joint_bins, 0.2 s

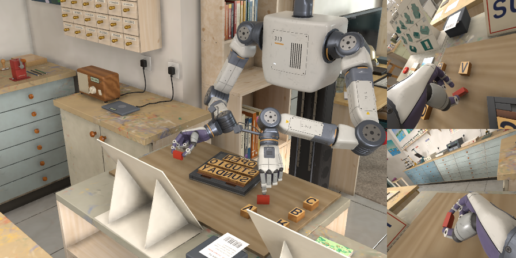R joints 9 27 -46 110 -40 -85 151, 532 -200 68, 85 14 -51, 17 -99 0, 22, tips 15 21 125, 15 71 126, 7 45 63, -10 43 56, -22 42 51. L joints 36 32 -52 107 10 -103 86, 538 199 72, 0 0 -100, -77 -64 0, 11, tips 15 -28 125, 15 -65 126, 6 -43 75, -9 -40 66, -21 -39 59. Torso joints 824. Base. Camera 1596 930 825, -65 -65 -39, -70 72 -2

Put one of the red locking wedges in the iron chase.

128 128 128 128 128 128 128 20 127 128 127 128 128 128 128 128 128 128 128 129 128 128 128 128 128 128 128 128 128 128 31 128 128 128 128 128 128 128 128 128 128 128 128 128 128 128 128 128 128 128
